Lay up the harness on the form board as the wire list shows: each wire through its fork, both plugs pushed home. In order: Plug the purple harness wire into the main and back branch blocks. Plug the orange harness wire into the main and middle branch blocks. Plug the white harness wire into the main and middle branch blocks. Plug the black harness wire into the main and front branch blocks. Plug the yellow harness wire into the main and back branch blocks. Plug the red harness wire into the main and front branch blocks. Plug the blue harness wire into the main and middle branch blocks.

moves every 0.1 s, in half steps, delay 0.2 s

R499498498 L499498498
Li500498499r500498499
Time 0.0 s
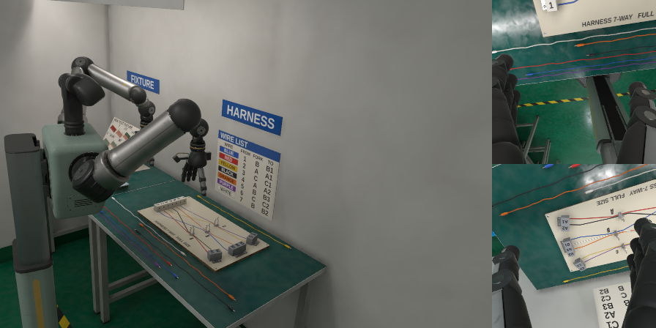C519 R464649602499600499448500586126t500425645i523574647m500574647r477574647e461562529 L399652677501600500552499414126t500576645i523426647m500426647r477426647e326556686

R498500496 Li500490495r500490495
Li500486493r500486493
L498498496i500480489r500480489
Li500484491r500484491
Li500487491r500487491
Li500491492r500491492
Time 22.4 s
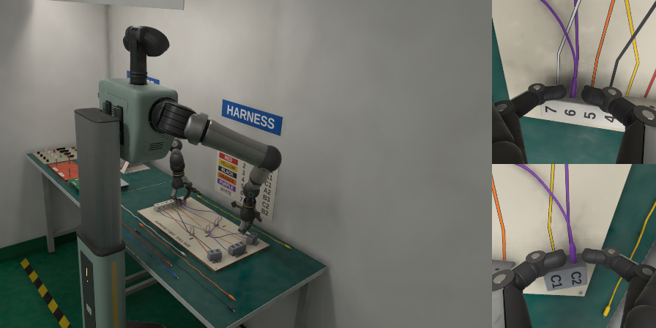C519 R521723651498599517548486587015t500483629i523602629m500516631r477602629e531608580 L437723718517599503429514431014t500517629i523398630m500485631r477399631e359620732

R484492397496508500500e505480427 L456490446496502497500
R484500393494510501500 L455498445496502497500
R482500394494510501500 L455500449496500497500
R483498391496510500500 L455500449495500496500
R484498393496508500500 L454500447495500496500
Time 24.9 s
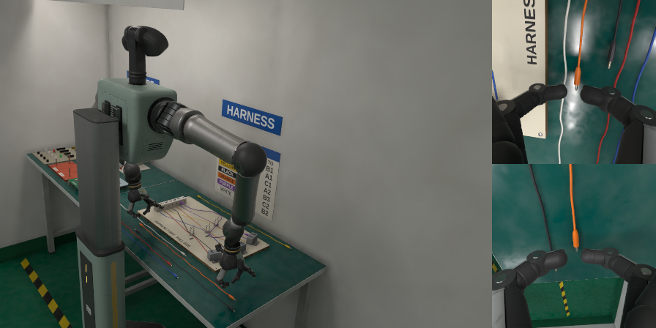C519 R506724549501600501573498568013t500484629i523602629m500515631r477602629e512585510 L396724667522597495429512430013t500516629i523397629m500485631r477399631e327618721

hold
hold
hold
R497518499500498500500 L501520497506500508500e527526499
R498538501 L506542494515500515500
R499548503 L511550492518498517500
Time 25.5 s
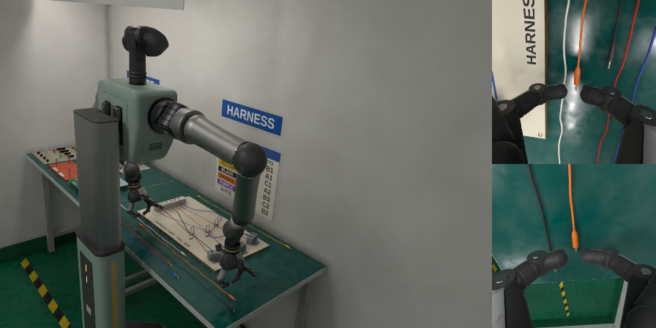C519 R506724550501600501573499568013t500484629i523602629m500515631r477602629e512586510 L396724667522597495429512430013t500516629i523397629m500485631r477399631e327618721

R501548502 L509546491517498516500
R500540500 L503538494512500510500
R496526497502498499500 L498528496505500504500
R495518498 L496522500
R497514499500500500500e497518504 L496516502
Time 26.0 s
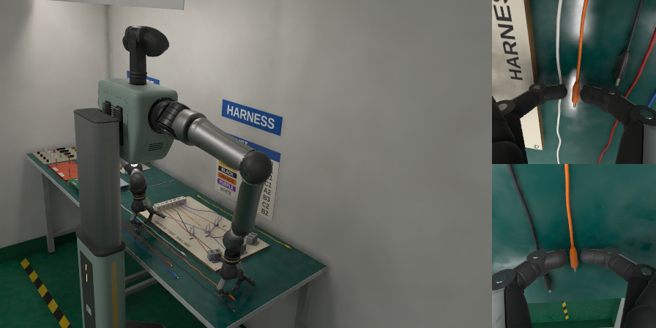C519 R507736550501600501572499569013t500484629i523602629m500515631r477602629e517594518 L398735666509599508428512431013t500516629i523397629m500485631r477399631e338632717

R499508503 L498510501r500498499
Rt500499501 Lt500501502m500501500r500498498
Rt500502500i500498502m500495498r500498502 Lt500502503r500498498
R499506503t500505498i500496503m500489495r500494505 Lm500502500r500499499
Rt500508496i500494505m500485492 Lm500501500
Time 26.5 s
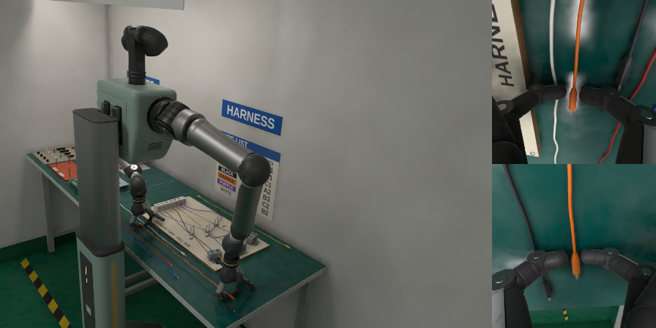C519 R506738550501600501572499569013t500484627i523602629m500515629r477602629e517596518 L397738665509599508428512431013t500515627i523397629m500484631r477398630e339634716

R499502503t500508497i500494505m500488494r500494505 L499506503t500498502m500500501
R498498501t500507498i500494505m500491496r500494505 L499502503m500500501
Ri500494505m500491496r500494505 Lm500500501
Rt500507498i500494505m500490495r500494505 Lt500497502m500500499
Rt500508497i500494505m500488494r500494505 Lm500499500
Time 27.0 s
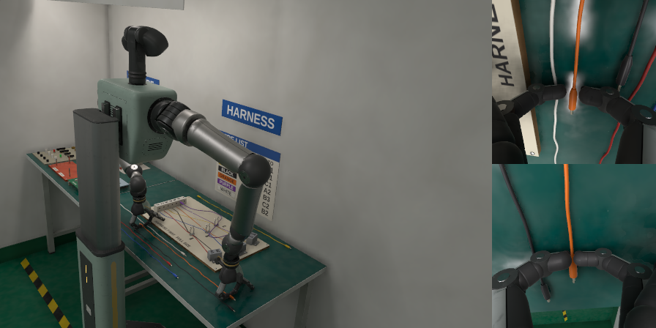C519 R506738550502600502572497569001t500489626i523599632m500507627r477599632e516597518 L397738665508599508428512431012t500514627i523397629m500484631r477397629e339634716

Ri500494505r500494505 L498502501t500498501
Rt500508496i500494505m500487493r500492506 Lt500498501
Lt500498501
Lt500498501
Rt500509496i500492506m500486492r500492505 Lt500498501
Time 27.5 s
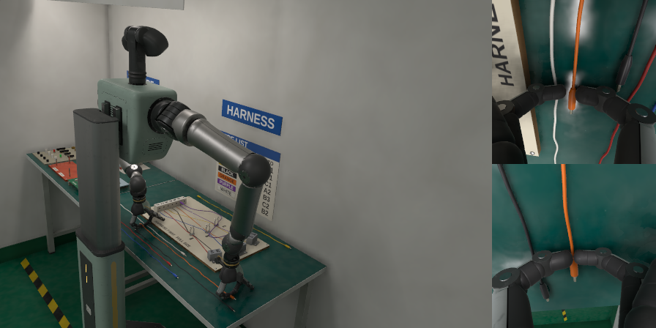C519 R507738550502600502572497569000t500490627i523597634m500507629r477597634e516596518 L397738665508599508428512431009t500510628i523397629m500484630r477397629e339634716

Lt500498501
L499500503t500498501
Lt500498501
Lt500498501
Lt500498501
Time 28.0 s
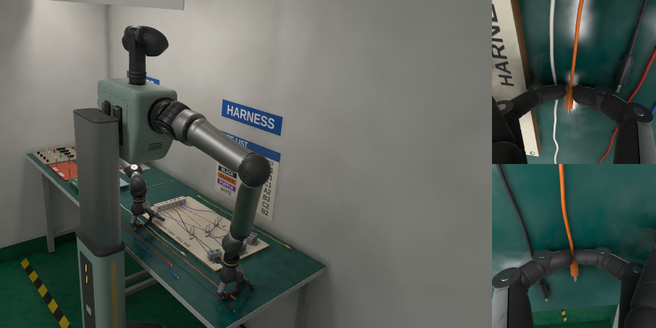C519 R507738551503600503572496569000t500490628i523595636m500507630r477595636e516596518 L397738665508599508428512431006t500507628i523397629m500484630r477397629e339634716

Rt500510495r500493504 Lt500501500m500502499r500501501
Lt500500499i500502501m500506498r500504503
Lt500500499i500503503r500505505
Lt500500499i500502502
Rt500510494m500485490 Lt500504500i500500501m500502499r500501501
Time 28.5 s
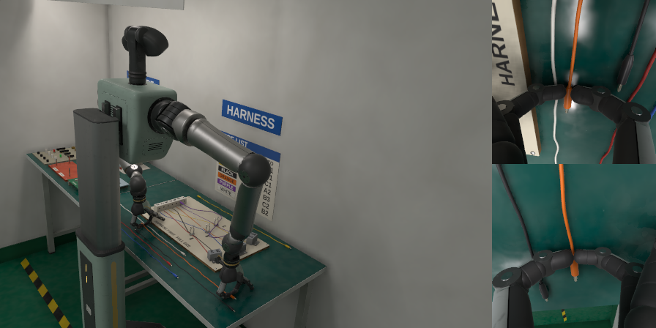C519 R507738551503600503572496569000t500490628i523595636m500507630r477594636e516596518 L397738666508599508428512431004t500506628i523398630m500485630r477398630e339634716

Lt500508501i500499499m500500501r500499499
Lt500509501i500501500m500499501
Lt500509501i500501501r500498498
Lt500508502i500502501
Li500501501
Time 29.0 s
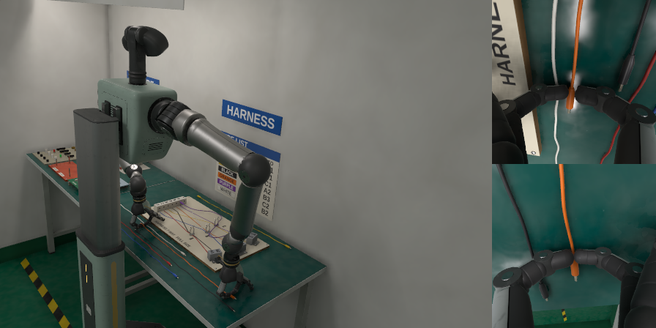C519 R507738551503600503572496569000t500491629i523595636m500508630r477594636e516596518 L397738666509599508428512431007t500511628i523399631m500487630r477399630e339634716

Lt500505502i500499499
Li500496496
hold
Lt500504503i500497497
Lt500503503
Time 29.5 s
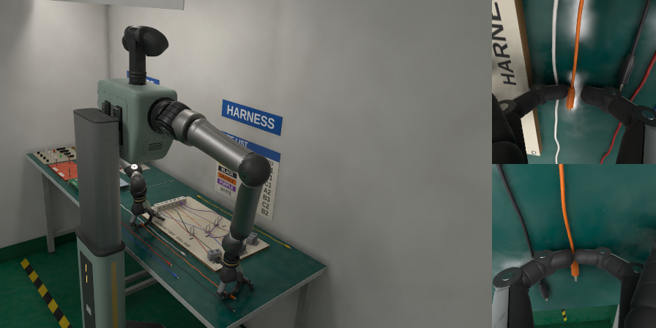C519 R507738551503600503572496569000t500491629i523595636m500508630r477594636e516596518 L398738666509599508429512431013t500517628i523399631m500486631r477397629e339634716

L497500499i500496496
L500500500t500503503
L503500501i500498498
L504502500t500502503
L503506501
L502508499t500501503
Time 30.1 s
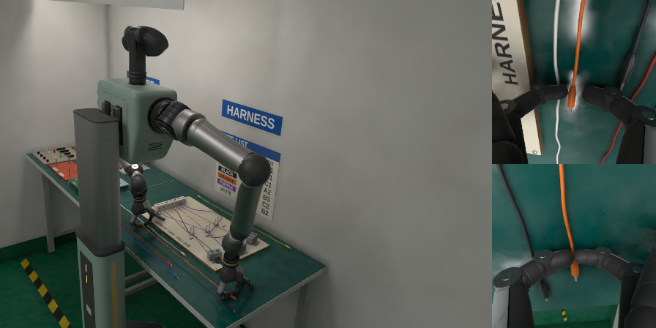C519 R507738551503600503572496569000t500491629i523595636m500508630r477594636e516596518 L398737666508599508428512431014t500518629i523399631m500486631r477397629e339634716

Lt500501503
Lt500501503
Lt500501503i500497497
hold
Lt500498501m500504500
L504504503t500496501i500498498m500505500
L504502503m500505500
Lt500496501m500505500
Lt500496501m500505500
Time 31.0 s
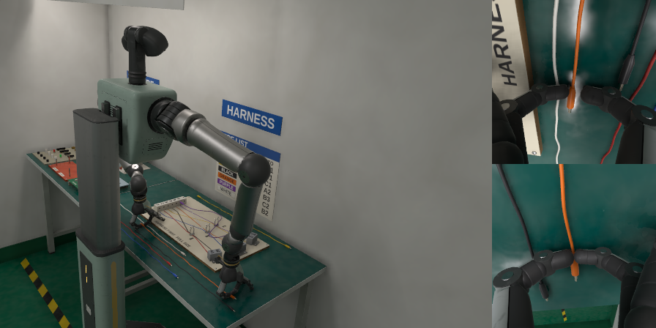C519 R507738551503600503572496569000t500491628i523595636m500508630r477594636e516596518 L398738666508599508428511431009t500516628i523400631m500488631r477397629e339634716

Lm500505500
Lt500500499m500503498
L500502500t500499498i500499499m500505496r500503503
Lt500497498i500501500m500507496r500505504
R495490498498500505500t500514490i500494504m500478483r500493504 L498488501496500497500r500506505e498488510
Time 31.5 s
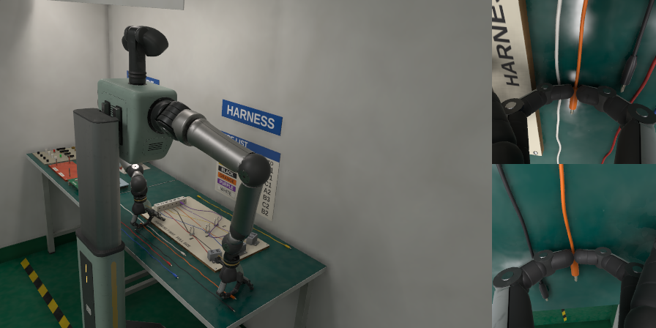C519 R507738551503600503572496569000t500491629i523595636m500508630r477593636e516596518 L398737666509599508428512431002t500512629i523400632m500492632r477397629e339634716

R496468502504500507500t500518487m500473478 L498464505489500492500r500503503
R499442507509502509500m500473477r500494504 L501440511482500487500i500499499r500503502
R500420513515504510500t500515489i500499500m500476482r500495503 L499422514475500484500t500496498i500498498m500507496r500503503
R502410526516504509500t500512492i500501500m500480486r500494503 L500414525472500481500t500495497i500498499m500508495
R507414544516504509500t500509494m500484490r500493503 L505416543475498482500i500499499m500509494r500504503
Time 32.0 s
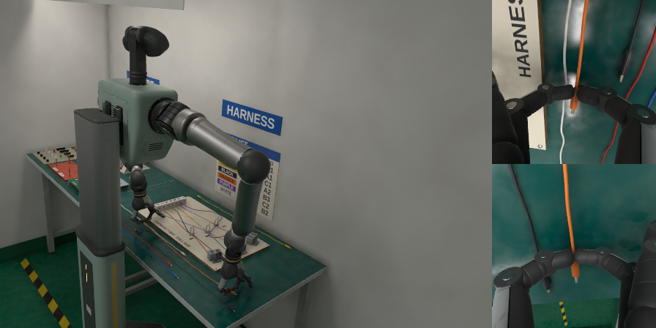C519 R507731551499600506573496569000t500491628i523586642m500508630r477587640e514590513 L399730667514599501429510430001t500512629i523405636m500493631r477402633e335627719

R514434565514502506500t500507496i500505497m500487493r500496502 L511434564485498488500t500494497m500510494r500501501
R520460585510500502500t500505497i500506496m500491495r500501500 L520462585
R522484597505500502500t500503498i500507495m500494497r500507497 L524486596502500499500t500493496i500502501m500511493r500500499
R524496601504500500500i500507495r500509496 L523496603505500502500i500504502m500512493r500499499
R523500599503500496500r500509495 L521500600506500503500t500492496i500504503m500513492r500499499
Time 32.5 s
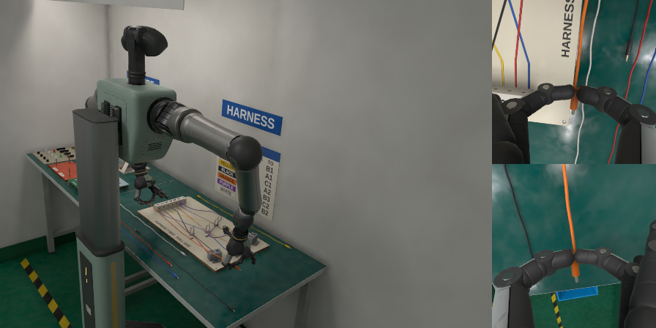C519 R509712565493598520575492566000t500491629i523589640m500508631r477581643e509580507 L402712681526595484431508428001t500512629i523405635m500493631r477405636e324606726

R520498598503500496500i500506495 L520502598509500504500t500492495i500504503m500514491r500504502
R520498598503502496500r500504497e543534563 L520500598511500503500e522494516
R520500598503502496500 L520500598511500503500t500491495i500503502m500515490
R520504594503500496500 L520506594509500504500t500490494m500516489r500503502
R517516584 L518518585508498503500
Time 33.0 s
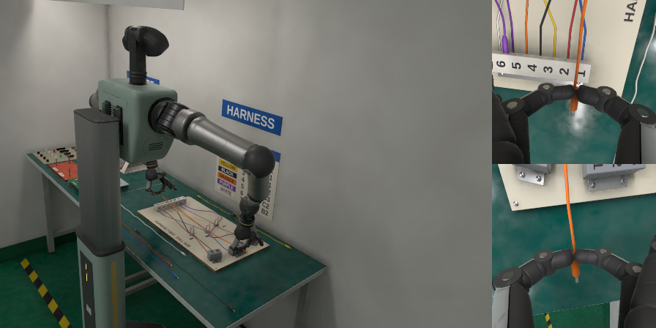C519 R516712593495597522575489566000t500491629i523593637m500508631r477591638e520591521 L408711709524597491430511429000t500512629i523410639m500494631r477409638e328602729

R513532559502500499500 L512532561t500489493i500502501m500517488r500503502
R505546527 L504546529503500501500
R500550504 L498550505i500503501m500518487r500503502
R498550496 L496550497i500504502r500504502
R496534500503500496500 L501534493502500499500t500491495i500506503m500515490r500506503
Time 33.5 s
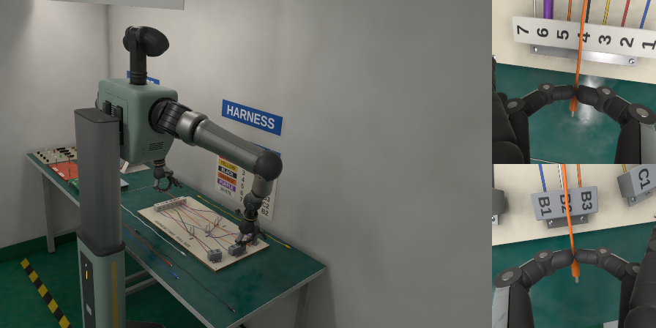C519 R521718612496597523575487565000t500491629i523592638m500508631r477593637e527600536 L413718728522598496430513429000t500511629i523412640m500494631r477413640e334606731

R490508507504500495500 L507508487i500506503r500506503
R486486512508500494500 L512486485503500496500i500506503r500505503
R486476512512500489500 L511476487505500493500r500504502
R485474510516500487500 L510474485505500493500
R482476514518500486500 L516474483503500494500
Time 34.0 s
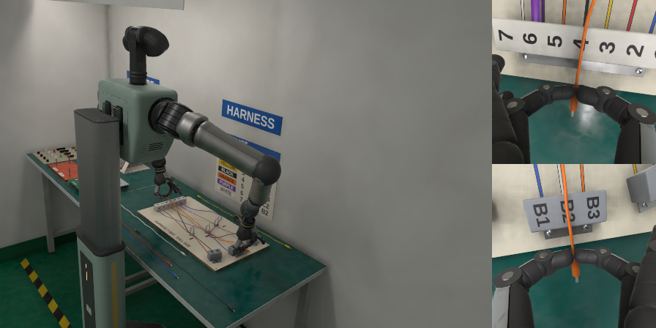C519 R519724614499596526574483565000t500491629i523592638m500508631r477593637e526604538 L414724726523597497430514430000t500511629i523419643m500494631r477419644e336610730

R476484531517500484500 L532482474503500494500
R465494557516500483500e502526526 L554494465505500493500
R458502574514500484500 L570504456506500494500
R454506581512500485500 L577506453507500496500e560542502
R457518568510500485500 L566516458507500496500
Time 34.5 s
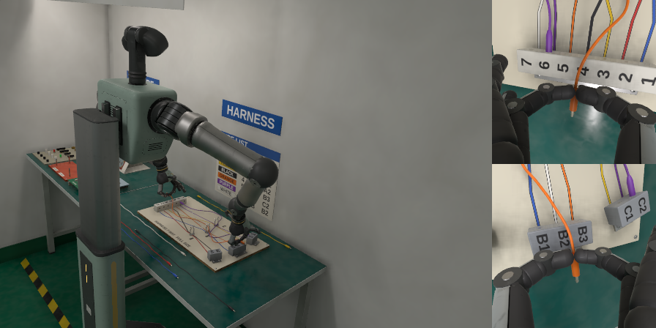C519 R513719622512591540570464561000t500491629i523592638m500508631r477593637e525605536 L422719720529596501432522430000t500511629i523421644m500494631r477422645e337611730

R469532548510500488500 L545532470505500497500
R480542526505500493500 L526542480
R493540508503500496500 L507540492
R499528498 L498528501
L496512500
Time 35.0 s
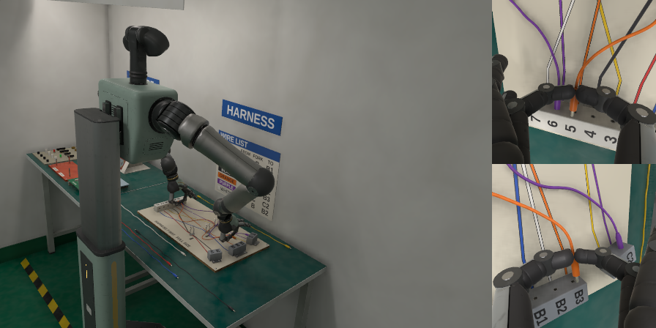C519 R505726638522585548566451557000t500491629i523592638m500508631r477593637e523619548 L437726711531595506432526431000t500511629i523421644m500494631r477422645e349622729

hold
hold
hold
hold
R503498494500502500500 L498496501503498501500
R509496491 L496494502505498502500
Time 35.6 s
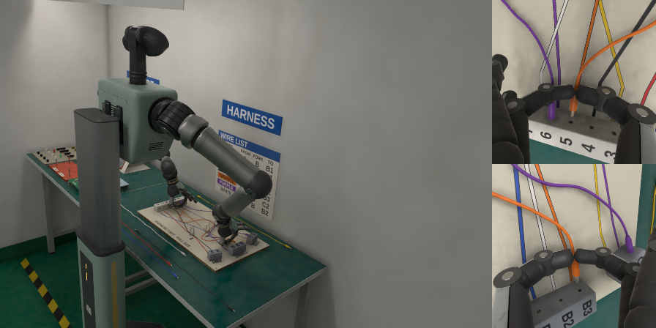C519 R505730638522585548565450557000t500491629i523592638m500508631r477593637e522621549 L437730711531595506432527431000t500511629i523421644m500494631r477422645e350624728

R509496491501502502500 L496494502506498503500
R507498492 L495496503
R507502492500502500500 L496500505
R506504494 L496502505501500502500
R506502494 L494504506
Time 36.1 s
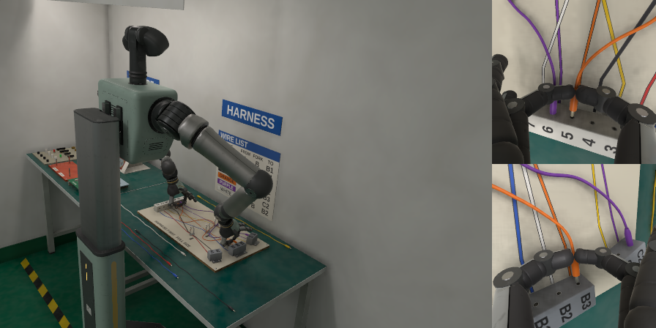C519 R507729636522585548567451556000t500491629i523592638m500508631r477593637e522620548 L436729712529595510433528431000t500511629i523421644m500494631r477422645e350624728

R506500494 L493502508
R508500489 L490500507
R509498486t500504498i500505496m500493496 L490496507t500490494i500501501m500517489
Rt500505497m500492495r500499501 L490498507t500488492m500519486
Rm500491495 Lt500486491m500522483
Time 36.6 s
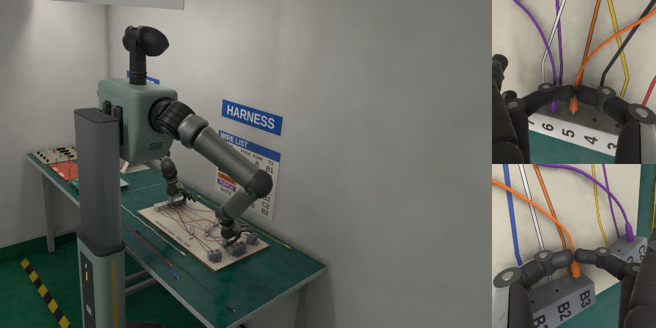C519 R509730635522585548567451556000t500491629i523592638m500508631r477593637e522619547 L435730714529595510433527431000t500511629i523421644m500494631r477422645e349623728

Rt500506496m500490494 Lt500484489m500525480
L493498504t500483487m500527477
R506500490 Lt500481486m500529474
R510500485500500500500r500501500e505490497 L489500508503502501500
R515500481503500501500 L484500513504506503500
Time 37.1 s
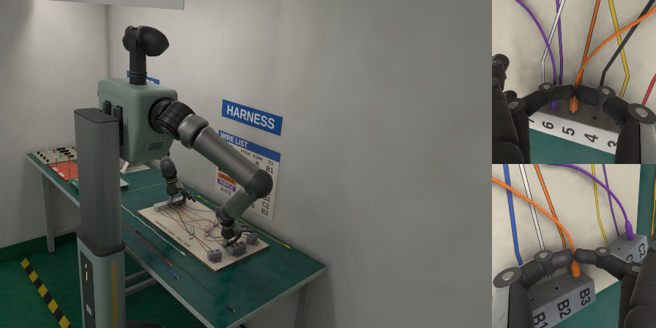C519 R509730635522585548567451556000t500490629i523593637m500507631r477592637e522619546 L435730714529595509433527431000t500511629i523422645m500494631r477422645e349623728

R518502479500502500500 L482500517
R521504475496502497500t500507496m500489493r500502498 L483500518504500503500
R522502477495500496500t500507495r500503497 L480500522505498504500
R524504474t500508495m500488492 L476502526506500506500
R524504474495502496500m500487491r500499501
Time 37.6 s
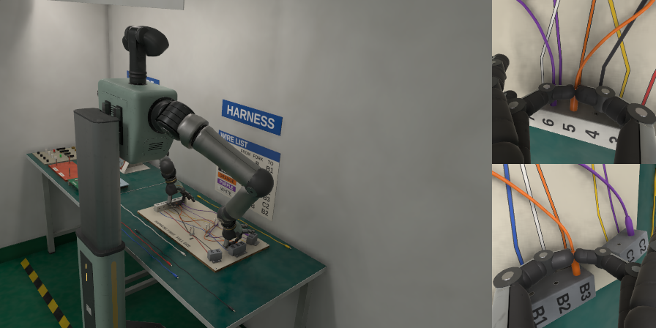C519 R510730634521585549567451556000t500490629i523593637m500508631r477593637e523618545 L434730715529595510431528434000t500510629i523422645m500494631r477422645e348623728

Rt500509494i500503498m500486490r500496503
hold
Rt500510493m500484489r500498501
Ri500501499r500498501
Rt500511493m500483488r500498501
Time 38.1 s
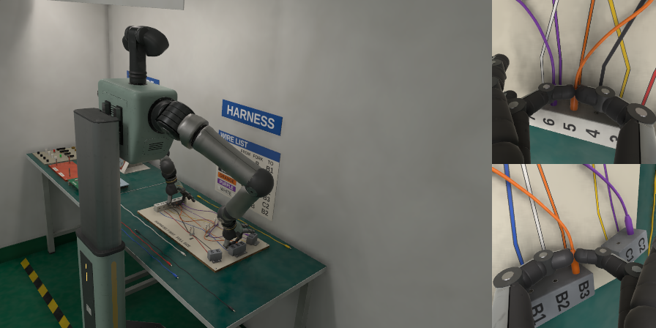C519 R510729633521585549566451556000t500490630i523595636m500508632r477592638e523617545 L434730715528595510430528434000t500510629i523422645m500494632r477422645e349623728

R522506477t500509494m500486491 L478502523504498503500
R511502487499502498500t500503498m500495497r500501500 L487500514503498501500t500486490i500494497m500522482r500494497
R503500496500500500500t500499500m500500501 L496500502500500500500t500497496i500483490m500506493r500484491
R499500498m500501500 L500498500t500505500i500483490m500493499r500482489e505496504
Rt500499500m500501500 Lt500506500i500487491m500491499r500483489e505494504
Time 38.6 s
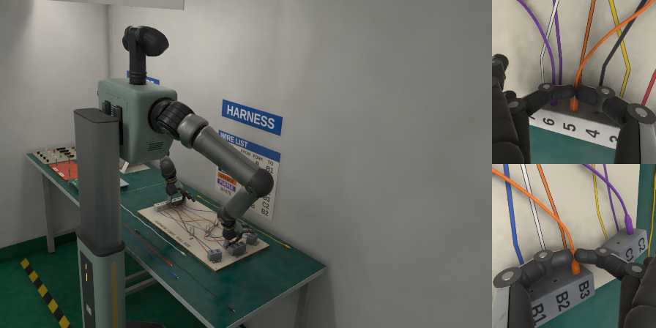C519 R510729633522585549567451556000t500490630i523595636m500508632r477591638e523618545 L434730715528595511430528434000t500510629i523420644m500494632r477420644e349623728

Rt500498500m500501500r500501499 Lt500506500i500488491m500491500r500487491
R500496496t500496500m500503500r500499500 L497496499t500505500i500491493m500495500
R497476490t500492500i500503498m500507499r500503497 L495474496t500502500m500499500
R492456484t500494500i500505496m500507499r500507495 L486450496
R475452484499500503500t500497500i500506495m500504499r500509493 L461446503499500503500t500499500
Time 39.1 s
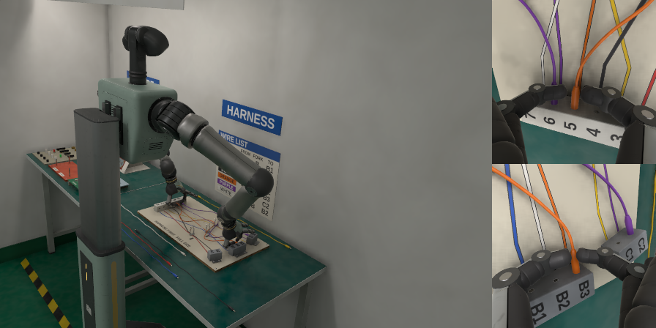C519 R510729633521585548567451556005t500487630i523595636m500511632r477591638e523617545 L434729715528596510430527434014t500517629i523398630m500485630r477398630e349622728

R458460481497500506500m500501500r500508494e505478484 L432458509498500505500
R444476480495500507500i500504497m500499500e503490492 L411476515497500506500
R439490478495500507500r500504496e498502496 L399492519496500509500
R436498477495500507500t500501500e494510497 L395498519496500509500
R438500476495500507500e495510498 L394500518496500509500
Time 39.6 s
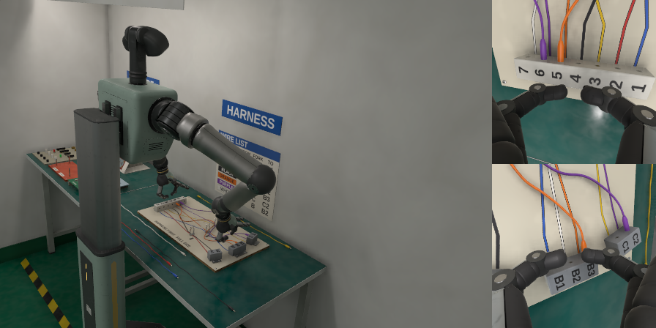C519 R500719628518587546569456558014t500483629i523601631m500515631r477601631e523612539 L418719717524597509429524434013t500516629i523397629m500486630r477399630e338612730

R437500475496500509500e496510500 L394500518497498508500
R437500475496500509500r500502498 L397498518497498508500
R437500475493500508500 L396498517497500511500
R438500476493500508500 L397500518497500511500
R438500476495500507500r500502498 L395500519496500509500
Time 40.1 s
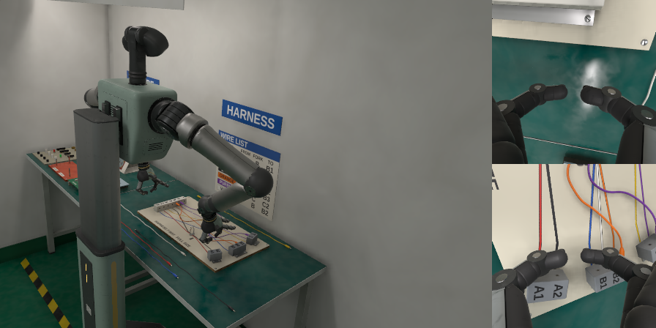C519 R483719622511590542572464559013t500484629i523602629m500515631r477599633e522615538 L389719723516599506428516433013t500516629i523397629m500486630r477399630e322598727

R437500475495500507500 L397498518497500508500
R439498474496500509500e494514506 L397498518497498508500
R440500475496500509500r500503498 L398500517497498508500
R441504479492500506500 L400502516497500508500
R443508482491500505500r500504497 L411508515497500508500
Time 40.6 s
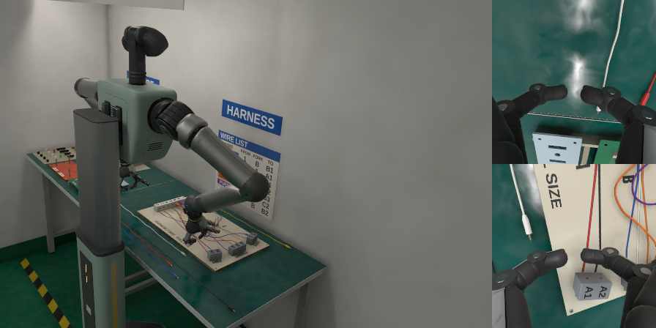C519 R466719615504593537574473561013t500484629i523602629m500515631r477597634e519619539 L360719729507600503427507432013t500516629i523397629m500486630r477399630e313585723

R455516492491500500500r500504496 L436520511497500508500
R468526499491500496500 L462528504
R485518501493500495500r500503497 L485518501
hold
hold
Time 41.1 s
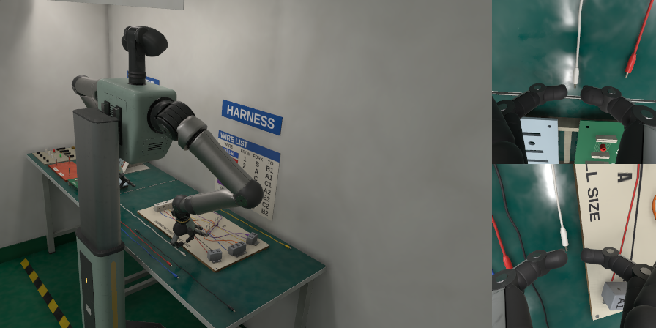C519 R454724613503596529575478563013t500484629i523602629m500515631r477599632e515628544 L342724732502600501427502432013t500516629i523397629m500486630r477399630e311582721

hold
Rr500504496
hold
R501500497 L501498497
hold
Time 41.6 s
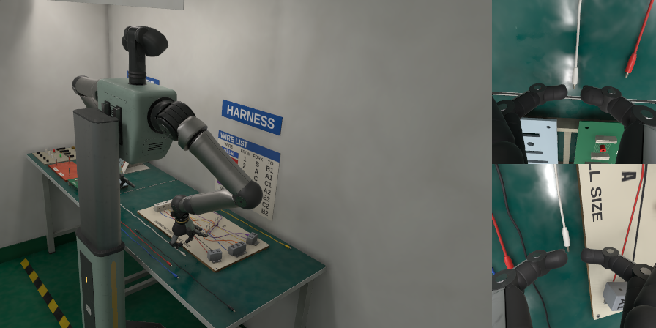C519 R454724613504596528574478563013t500484629i523602629m500515631r477600631e515629545 L342724732502600501427502432013t500516629i523397629m500486630r477399630e311583721

hold
L501498497
R501500497
hold
R496514497495498498500 L499510498500498500500
R491536500483496493500e479536529 L499528498
R490548503478498489500e460556532 L498542496
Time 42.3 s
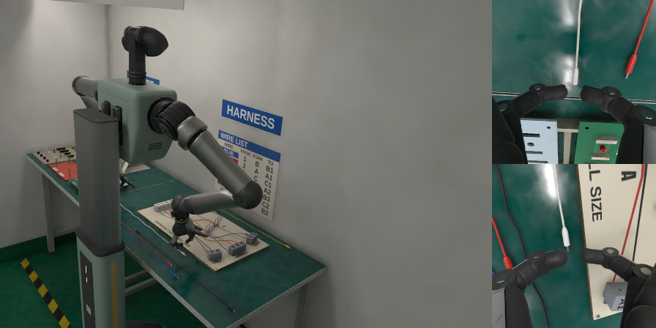C519 R454725613504596528574478563013t500484629i523602629m500515631r477600631e515629545 L343724732502600501427502432013t500516629i523397629m500486630r477399630e311583721

R493546504478498489500e448560521 L499548498
R493540499483498493500e452548512 L498544496500498500500
R496528497 L498532496
R497518495496500500500 L499522498
R490510494496500505500 L501516497
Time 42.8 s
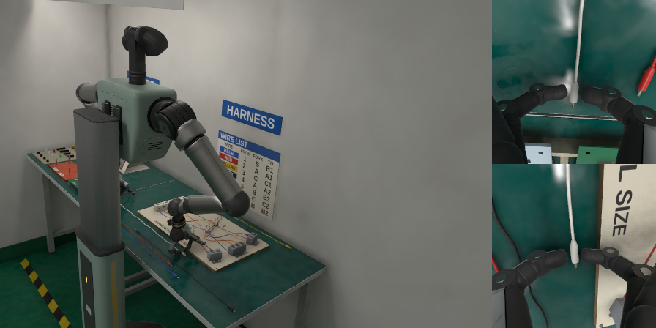C519 R452736613511599511571484568013t500484629i523602629m500515631r477600631e505641551 L342736732502600501428501431013t500516629i523397629m500486630r477399630e314592723

R484512495496500505500 L501512497
R479512500t500498501 Lt500500501m500500501
R479512502 Lt500499500m500503499r500499499
R486512503 Lt500496499i500503503m500508497r500502502
Rt500496503m500499501 Lt500493497i500506505m500512494r500505504
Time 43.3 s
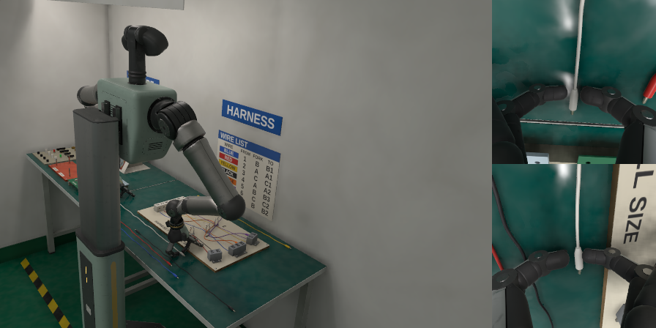C519 R449737613510599510572487568012t500486627i523602629m500516630r477600631e502644551 L342738732501600501428502431012t500516627i523397629m500486629r477399630e316595723

Rt500495504r500505496 Li500508506m500511495r500508507
Rt500494505 Lt500496500i500507506m500505499
Rt500493505r500505495 Lt500500502m500499502r500506505
Rt500493506r500499500 Lt500503503i500506505m500495503r500507505
Rt500492506r500499501 Li500504504r500504503
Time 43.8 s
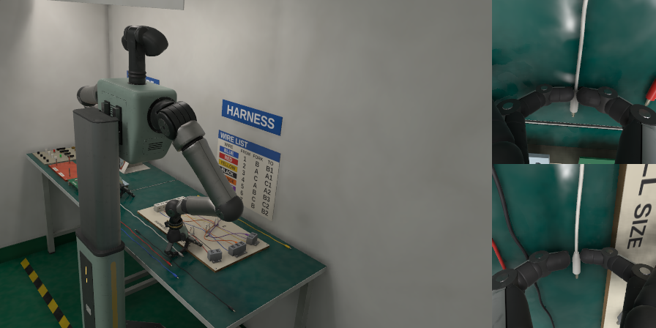C519 R449738613509599508572488569009t500487626i523602629m500514630r477604628e500646551 L343739732503600502428503430002t500512626i523400632m500492628r477400632e315595723

R496506500t500499504m500497500r500498502 Lt500501502i500502501m500500501r500502501
R497504499t500502503m500495500 L497504495t500499501m500502500r500504503
R497502499 Lm500503500
R498500501t500502502m500495500 Lm500503499r500505504
Rt500498502m500498499 Lt500498500
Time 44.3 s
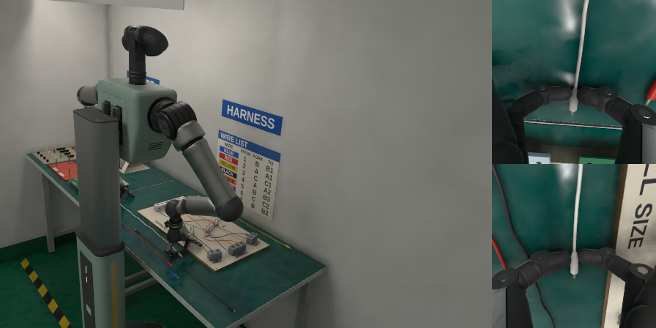C519 R448738613508599508572488569005t500488627i523602629m500511630r477603629e500646551 L343738732503600502428503430004t500512627i523402633m500491629r477401632e315595723

Rt500499500i500497502m500495497r500497503
Rt500501500i500496504m500494497r500495505
Ri500494505
Rt500502500m500496498r500497502
Rt500503500m500496498r500498502 L497502495m500503499
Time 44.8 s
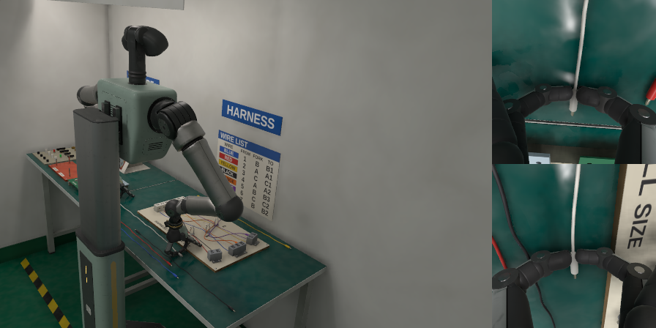C519 R448738613509599509572488569003t500488627i523600631m500509630r477600631e500646551 L343738732503600502428503430002t500512627i523402633m500491629r477401632e315595723

Rt500503499i500495504m500495497r500497502
Rt500504499i500495504r500495504 L497500495
Ri500494504m500493497 Lt500498500
Rt500505498i500494504m500493496r500494505
Ri500494505m500492496
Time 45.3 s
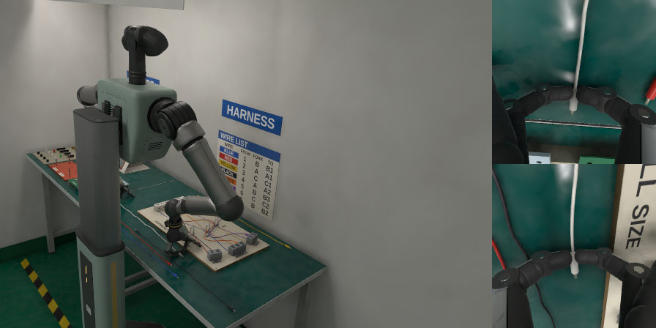C519 R448737614509599509572487568002t500489628i523598633m500508630r477598633e500645551 L343738732503600502428503431002t500512627i523402633m500491629r477402633e315594723

R498504496t500506497i500494505m500491496
Rt500507496m500490495r500496503
Ri500496503m500489494 Lm500503499
Rt500508495i500496503m500488493r500496503 L499498498500500500500t500498499
hold
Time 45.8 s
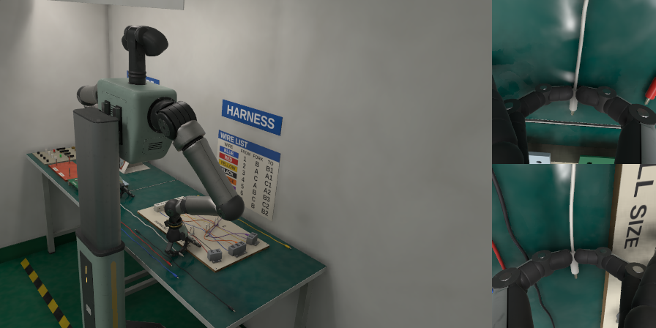C519 R448737614510599510572486568001t500489628i523596635m500508631r477596635e501645552 L343738732503600502428503431002t500511628i523403634m500491629r477402633e315594723

Rt500509494i500494504m500487492r500495503 Lt500497499
Li500499499m500504498r500504502
Rt500510494i500493505m500486492r500495504 L501498497500500500500t500496499m500505498r500504503
Lt500496498i500500501m500506497r500505504
Rt500510493m500485491r500495504 Lt500495498m500507496r500505503
Lt500495497i500501500m500509495r500506504
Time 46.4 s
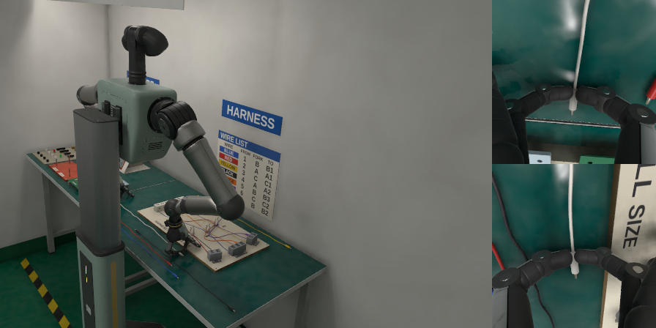C519 R449737614510599510572486568001t500489628i523595635m500508631r477594636e501645552 L343738733504600503428504430002t500511628i523405635m500491630r477405635e315594723

Lt500496498i500501501m500507497r500503502
Lt500499499i500499499m500502499r500501501
Lt500501500i500500501m500499500
L499500498i500501500r500500501
Lt500502500i500499499m500499500
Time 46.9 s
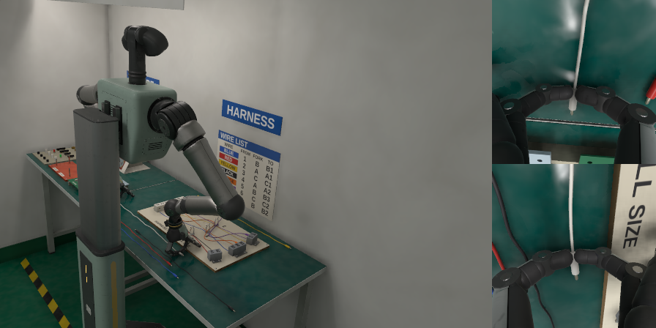C519 R449737614510599510572486568000t500490628i523595635m500508630r477595636e501645552 L343738732504600503428504431001t500510628i523404635m500491630r477405635e315594723

Li500499500m500498500
Lt500504500i500500501m500496500
Li500501501m500495500r500500499
Lm500497500r500501500
Rt500510492m500486492 Lm500499500
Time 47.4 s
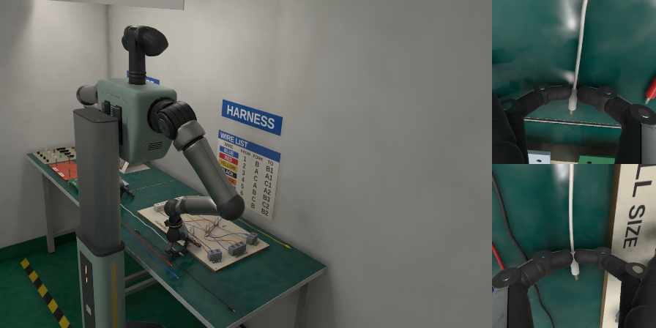C519 R449737614510599510572486568000t500490628i523595635m500508630r477595636e501645552 L342738732504600502428504431006t500513628i523403634m500489630r477404635e315594723

Lr500501501
hold
Li500501501
hold
hold
